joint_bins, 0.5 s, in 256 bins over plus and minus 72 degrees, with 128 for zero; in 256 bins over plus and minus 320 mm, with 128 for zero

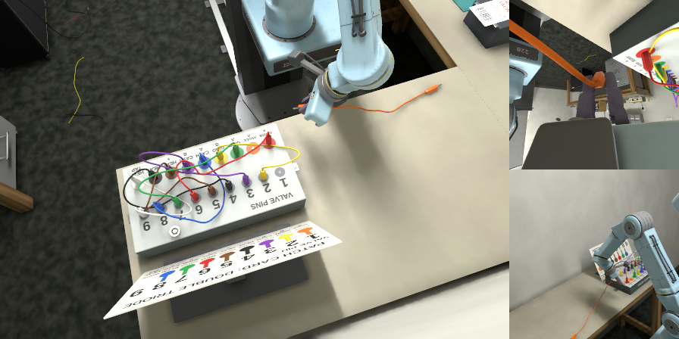R joints 6 26 4 112 -49 75 -61, 453 -102 129, -32 -38 -87, 80 -59 -4, 13. Torso joints 453. Camera 871 -313 780, -42 7 -91, 30 95 -7

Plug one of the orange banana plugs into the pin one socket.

166 116 137 119 194 100 104 0 128
